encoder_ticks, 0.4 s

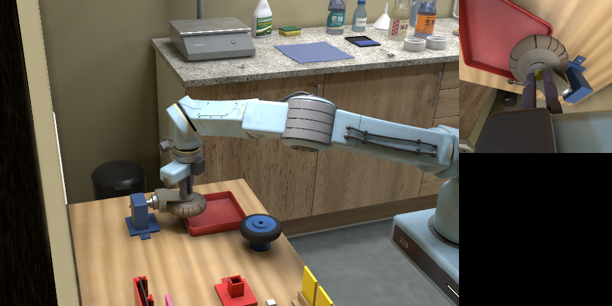R joints 4 72 -62 67 36 87 145, 626 -328 101, 1 0 -100, 80 60 0, 12. Torso joints 546. Base. Camera 904 829 795, -28 -85 -45, -95 31 2
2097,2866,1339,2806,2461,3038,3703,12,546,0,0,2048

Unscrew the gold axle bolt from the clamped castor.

2141,2819,1466,2786,2368,2969,3285,0,546,0,0,2048
